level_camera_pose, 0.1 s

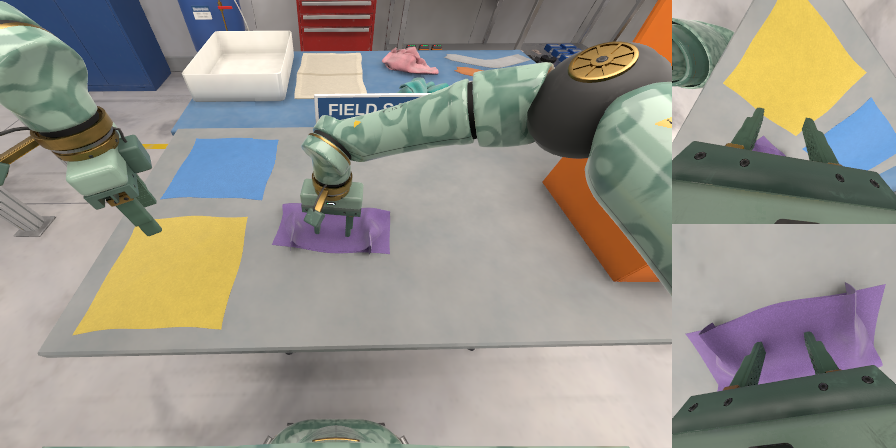R -7 453 346, 0 100 0, -99 0 11, 55. L -286 305 264, 0 100 1, -49 0 87, 55. Base. Head 0 52. Camera 468, 0 78 62, 100 0 0
R498613337500600500401500511055 L428576316500600501451500587055 B500500500 E500500

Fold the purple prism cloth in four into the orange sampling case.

R498614336
